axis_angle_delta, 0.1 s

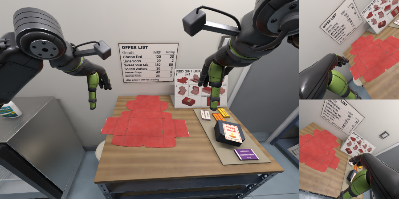R 414 -106 1281, -1 -1 -100, 100 0 -1, 96, tips 15 -12 123, 21 106 124, 4 106 125, -13 107 122, -28 104 102. L 434 224 1231, -1 -1 -100, -100 0 1, 96, tips 15 12 123, 21 -106 124, 4 -106 125, -13 -107 122, -28 -104 102. Base. Head 7 35. Camera 115 19 1460, 81 10 -58, 12 -99 0

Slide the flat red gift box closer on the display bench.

right position: -0.3 -0.4 0.1; rotation: 0.89 -0.38 -0.25 0.3
left position: -0.3 -0.4 0.2; rotation: 0.77 -0.45 -0.46 0.4
base: 0.4 3.1 3.2
